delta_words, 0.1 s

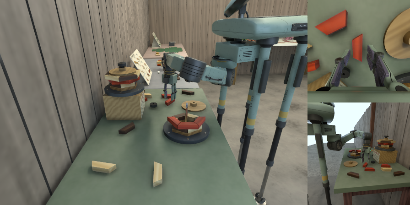R 85 478 1137, 0 100 0, 80 0 -61, 47. Base. Camera 531, -2 42 91, 100 4 0

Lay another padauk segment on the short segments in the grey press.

R left 2 down 3 away 4 tipaway 0 B500500500
